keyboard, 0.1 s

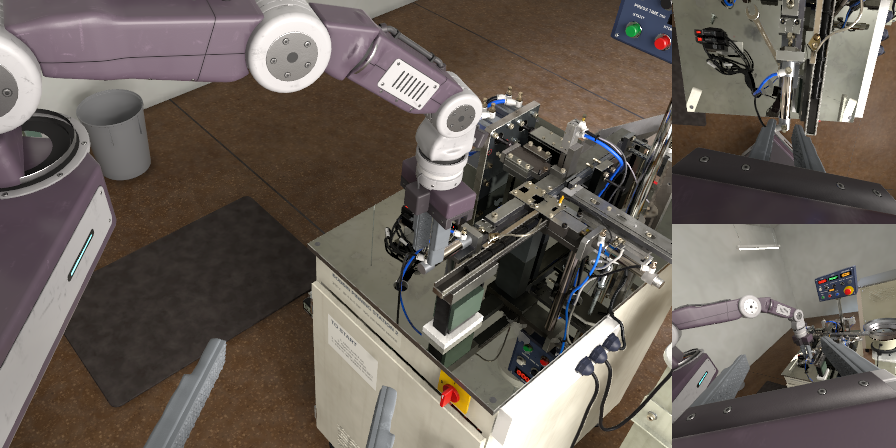R -26 398 256, 23 14 96, 96 11 -25, 110. L 143 744 723, 0 100 0, 50 0 -86, 26. Camera 1678, 0 69 72, 100 0 0

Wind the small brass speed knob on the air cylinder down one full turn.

L> z18
